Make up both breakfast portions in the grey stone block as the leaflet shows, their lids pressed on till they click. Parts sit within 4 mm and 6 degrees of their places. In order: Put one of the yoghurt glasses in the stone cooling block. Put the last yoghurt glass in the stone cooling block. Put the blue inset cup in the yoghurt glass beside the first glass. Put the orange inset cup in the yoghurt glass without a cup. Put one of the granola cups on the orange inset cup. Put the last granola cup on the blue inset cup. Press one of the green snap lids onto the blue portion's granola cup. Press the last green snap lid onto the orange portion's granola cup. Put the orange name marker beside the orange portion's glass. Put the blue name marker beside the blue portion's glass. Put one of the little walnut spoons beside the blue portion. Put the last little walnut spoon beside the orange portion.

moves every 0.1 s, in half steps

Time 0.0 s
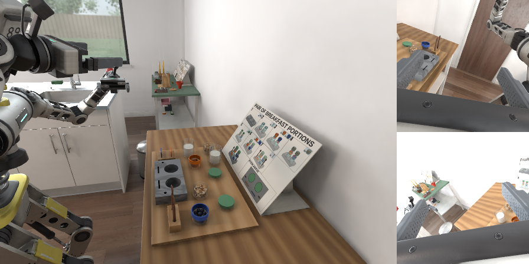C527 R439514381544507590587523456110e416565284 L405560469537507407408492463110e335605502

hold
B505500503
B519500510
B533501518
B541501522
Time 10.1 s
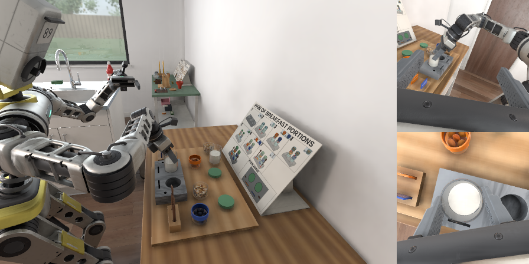C527 R474614413536589528562500421055e457565326 L415560482543507410410492457110e342605510

R500528500
R500526500
R500514500
R500504500
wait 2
R500502500500500500517
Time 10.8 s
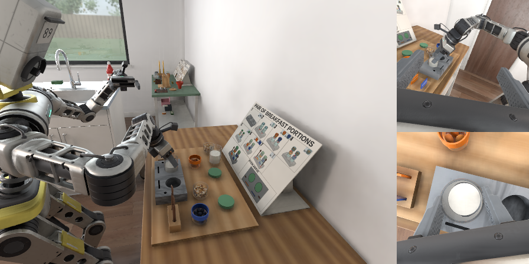C527 R475619413536589528561500421055e457567326 L415560482543507410410492456110e342605510

hold
hold
hold
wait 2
R500482500500502500500
R506466501
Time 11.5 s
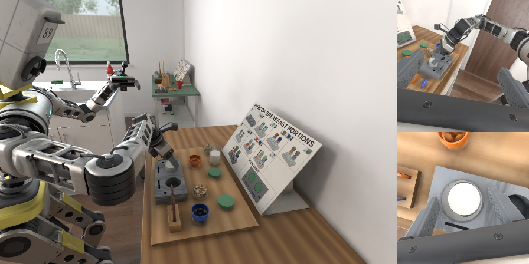C527 R475618413536589528561500421072e457567326 L415560482543507410410492457110e342605510

R539466519502506500500
R573476539502508498506
R593484551502508498500e516490561
R595488553502508498500e516492566
R597490550502510498500e513496571
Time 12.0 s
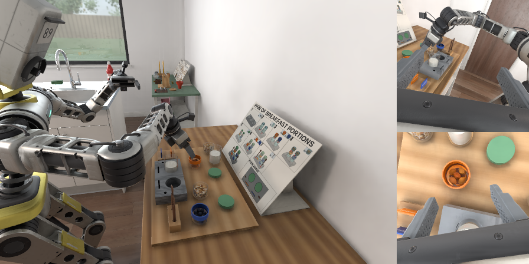C527 R490612422539588526557500418078e460564337 L415560482543507410410492456110e342605510

R597490550501510496500e509494573
R597492550501510496500
R591492549501508496500
R571500537502506498500
R550508526502506498500
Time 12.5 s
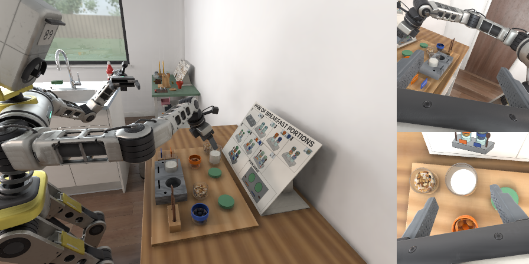C527 R516610436542587524549500413078e461564358 L415560482543507410410492456110e343606510

R526508513
hold
hold
hold
R504514503
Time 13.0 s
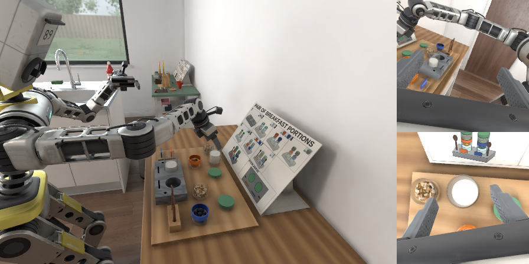C527 R519611438543587524548500412078e461565361 L415560482543507410410492456110e342606510

R509528505
R511538507
R513540506
R509534505
R506524503
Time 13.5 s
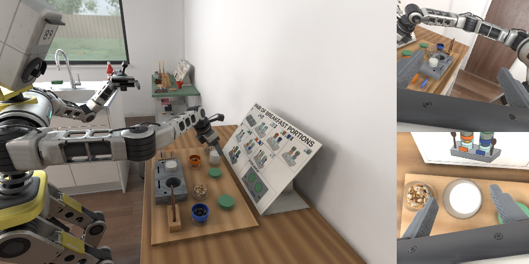C527 R522619439543587524548500412078e460569365 L415560482543507410410492456110e342606510

R504512501
hold
hold
R498500500500500500464
hold
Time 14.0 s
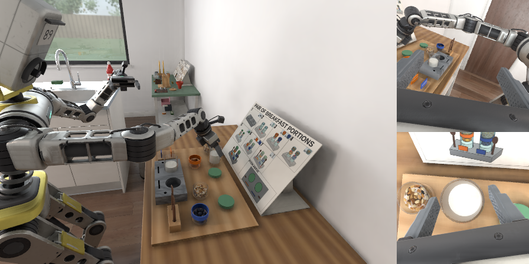C527 R522621439543587524548500412058e460570365 L415560482543507410410492457110e342606510

hold
hold
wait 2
R500480500
R494458497
R474436489
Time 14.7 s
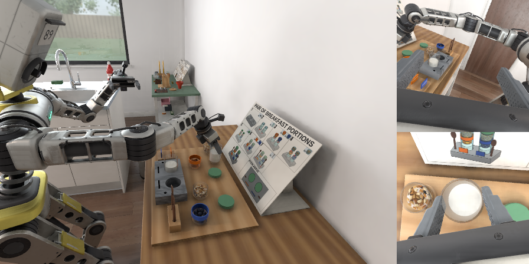C527 R522619439543587524548500412055e460568364 L415560482543507410410492457110e342606510

R453432476500502500500
R440446455
R436466437
R434486424500502500500
R434496420
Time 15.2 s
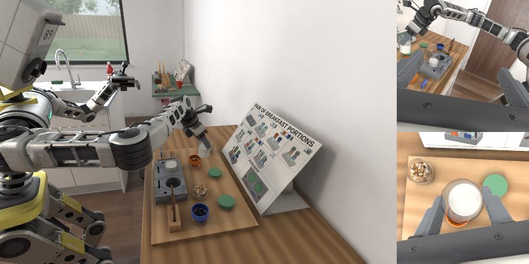C527 R507606426544587523547500412055e461563345 L415560482543507410410492457110e342606510

R433502418
R434502420500502502500
R434504420e473500417
R436504419e468498419
R436506419498502500500e462496418
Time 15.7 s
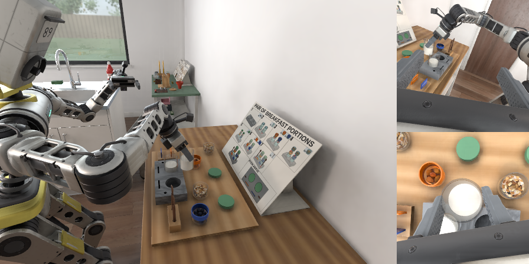C527 R491606407544587523546500411055e455563321 L415560482543507410410492457110e342605510

R438512425
R455516445
R471520465
R486516484500500502500
hold
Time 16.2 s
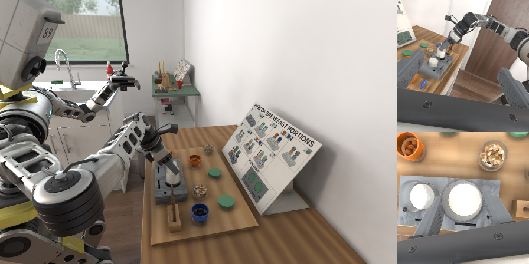C527 R479610392544587522545500411055e447564308 L415560482543507410410492457110e342605510

hold
hold
R500508500
R500516498
R500526498
R500530500
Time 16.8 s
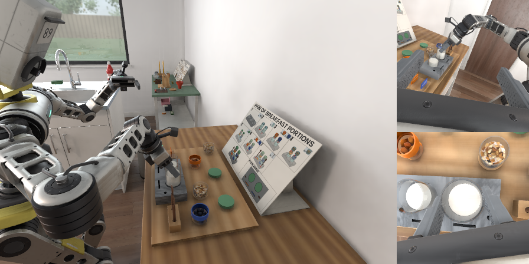C527 R479612392544587522545500411055e447565308 L415560482543507410410492457110e342605510

R500528500
R498524500
R498514500
hold
hold
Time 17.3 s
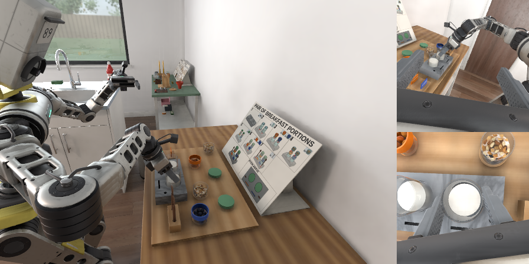C527 R479618392544587522545500411055e447567308 L415560482543507410410492457110e342605510

R500502500500500500517
hold
hold
hold
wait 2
R493484495
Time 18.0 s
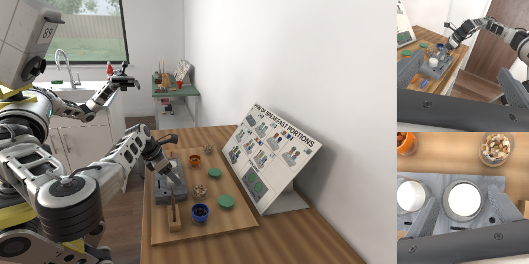C527 R479619392544587522545500411072e447567308 L415560482543507410410492457110e342605510

R487466492500502500500
R488446487499506504500
R498440482497512510500
R518452466496520517500
R538476449495522521506
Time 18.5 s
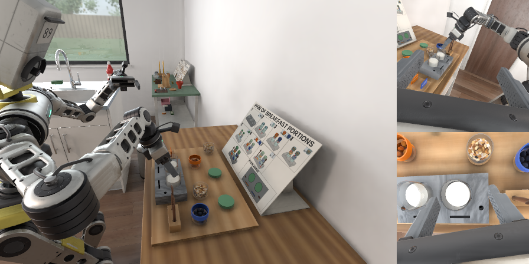C527 R479607387540590517537501407072e446564306 L415560482543507410410492457110e342605510

R552502435494522519500
R558520430494520517500
R558530428494520517500
R558530428496520517500
R556532431496518515500
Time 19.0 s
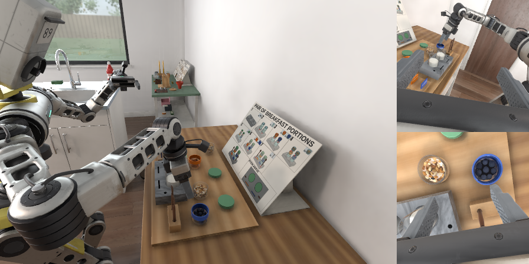C527 R493611369526596506518502402078e443565303 L415560482543507410410492456110e342605510

R552530435495514511500e498498498 Le502500500
R538528453497512508500
R523520473497510506500
R509514489
hold
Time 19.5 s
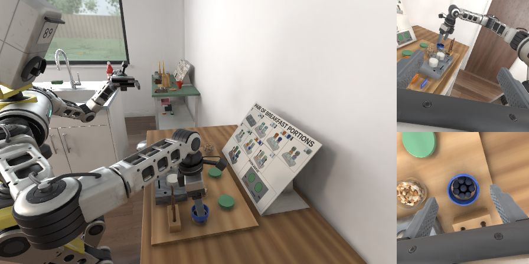C527 R502617358519598501509500400078e444565304 L415560482543507410410492456110e342605510

hold
hold
R500512502
R500526502
R500538502
R502540500
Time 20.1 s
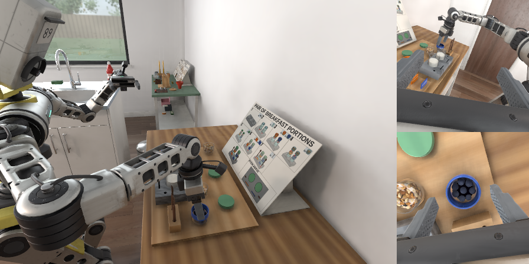C527 R502621358519598501509500400078e444566304 L415560482543507410410492457110e342605510

R502534500
R502524500
hold
hold
R500500500
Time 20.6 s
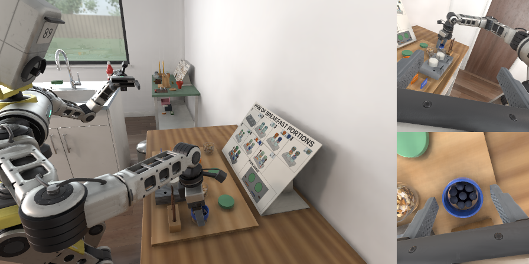C527 R503628358519598501509500400078e444567304 L415560482543507410410492457110e342605510

R500500500500500500464
hold
hold
hold
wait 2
R500482500
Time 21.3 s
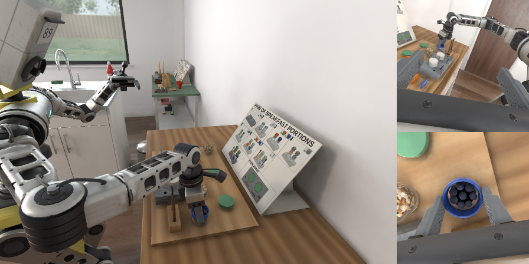C527 R503628358519598501509500400055e444567304 L415560482543507410410492457110e342605510

R500462502
R499436504500498500500
R493420509500496500500
R481420525500494500500
R467430544500492500500
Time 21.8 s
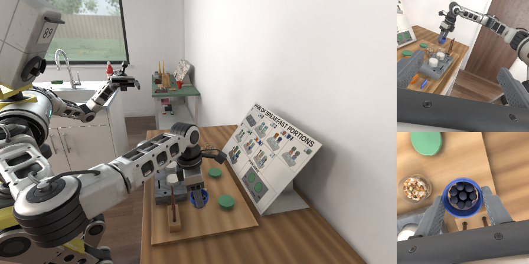C527 R502613360519598502510500401055e444564304 L415560482543507410410492457110e342605510

R455450562500492500500
R448470571500494502500e520484528
R445482577500494502500e522484532
R445484577500494500500
R445486575500494500500
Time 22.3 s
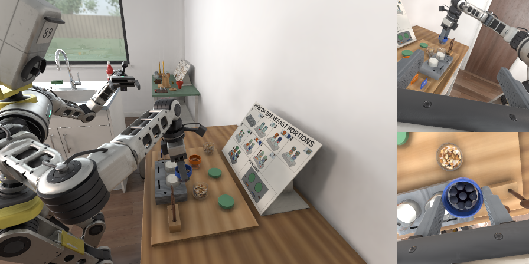C527 R487602379519598503517500402055e450560312 L415560482543507410410492457110e342605510

R448492571500494502500
R460504553
R476512533500496500500
R490512515
R497504504
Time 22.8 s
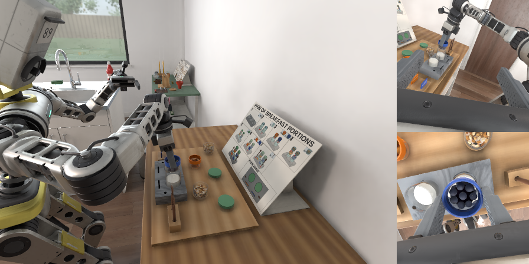C527 R478603391518598503521499402055e454560320 L415560482543507410410492457110e342605510

hold
hold
R500508498
R500516498
R500526498
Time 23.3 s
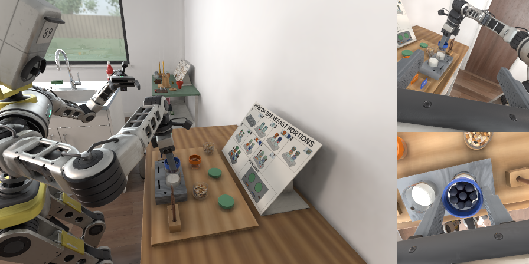C527 R478605391518598504521500402055e454561319 L415560482543507410410492457110e342605510

R502530500
R500530500
R500524500
R500514500
hold
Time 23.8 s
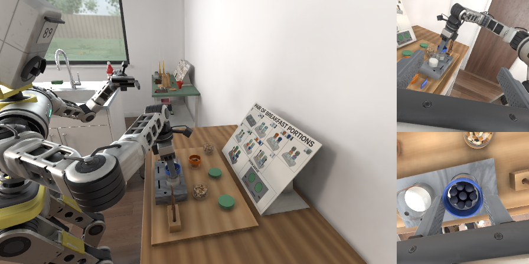C527 R478612391518598504521500402055e454563319 L415560482543507410410492457110e342605510

R500500500
hold
R500500500500500500517
hold
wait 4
R496480499
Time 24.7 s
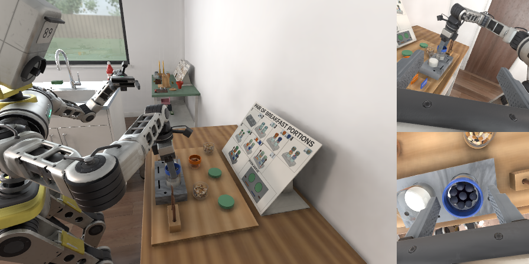C527 R478612391518598504521500402072e454563319 L415560482543507410410492457110e342605510

R494460503502500500500
R507460521503492494500
R522474548504484487506e511482527
R537492574506480483500e520488550
R546506591506480483500
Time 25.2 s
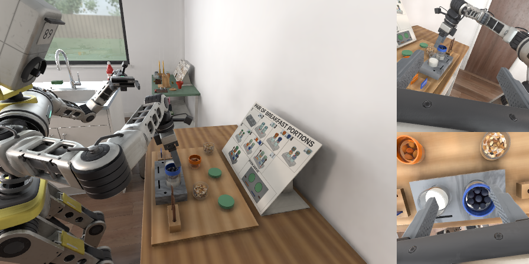C527 R482604400525596509530501405078e456560325 L415560482543507410410492457110e342605510

R549516599506478483500
R551520600508478481500
R548530595508478481500
R541540584508478483500
R527546555505486489500
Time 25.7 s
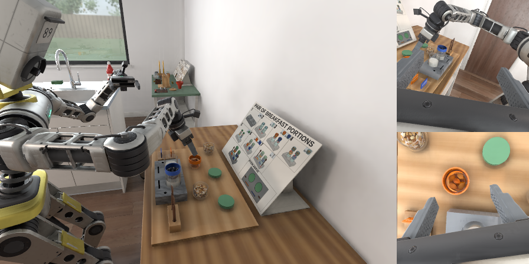C527 R494611426537591521549500413078e461563343 L415560482543507410410492456110e342605510

R513544527
R505528507502500498500
hold
R500502498
hold
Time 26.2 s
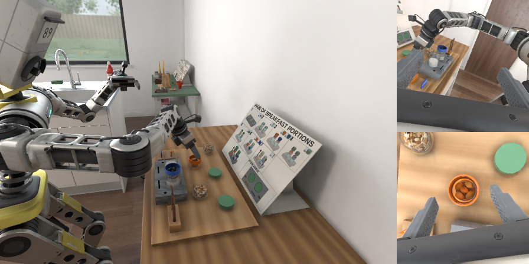C527 R496617429538590523551500414078e461566346 L415560482543507410410492457110e342605510

hold
R500500500
R502508502
R505520505
R509532507
R509540507
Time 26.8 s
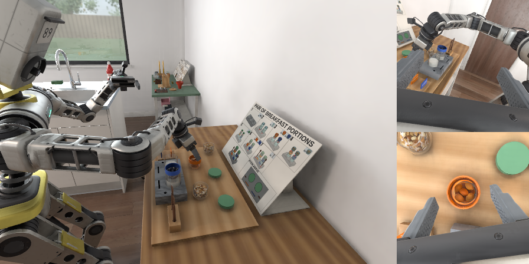C527 R497620430538590522550500414078e461568347 L415560482543507410410492457110e342605510

R509538505
R506530503
R504516501
hold
R500502502
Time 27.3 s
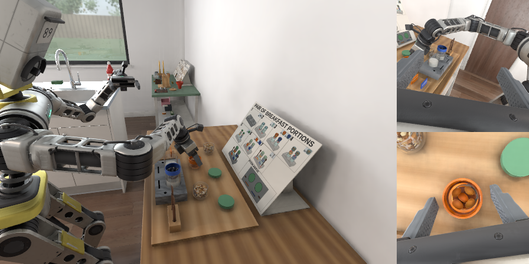C527 R499627430538590522550500414078e461571348 L415560482543507410410492457110e342605510

R500500500500500500464
R500500500
hold
hold
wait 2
R500480500
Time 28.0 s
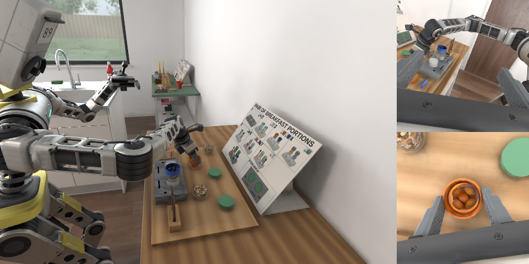C527 R499627431538590522550500414055e461571348 L415560482543507410410492457110e342605510

R500458500e502472500
R498430500500498500500
R496414497
R480410486500498500500
R462420472500498500500
